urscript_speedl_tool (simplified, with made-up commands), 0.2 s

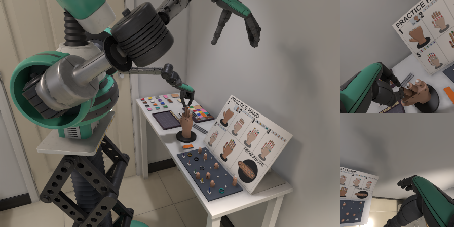R 195 161 776, 0 100 0, 100 0 -5, 96, tips 15 -12 123, 21 106 124, 4 106 125, -13 107 122, -28 104 102. L 97 589 1215, 2 100 0, -92 2 -38, 2, tips 15 -34 125, 16 -58 125, 6 -45 63, -10 -42 56, -22 -42 51. Base. Camera 792, 1 47 88, 100 -1 0

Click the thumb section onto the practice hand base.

right: speedl(in_tool([0.000, 0.000, 0.000, 0.00, 0.00, 0.00]), a=5)
right: rq_move(0)
right: set_thumb([0.000, 0.000, 0.000])
right: set_index([0.000, 0.000, 0.000])
right: set_middle([0.000, 0.000, 0.000])
right: set_ring([0.000, 0.000, 0.000])
right: set_little([0.000, 0.000, 0.000])
left: speedl(in_tool([0.000, 0.000, 0.000, 0.00, 0.00, 0.00]), a=5)
left: rq_move(237)
left: set_thumb([0.000, 0.000, 0.000])
left: set_index([-0.005, -0.017, -0.001])
left: set_middle([0.000, -0.002, 0.010])
left: set_ring([0.001, 0.005, 0.008])
left: set_little([-0.002, -0.004, 0.005])
set_base([0.000, 0.000, 0.00])
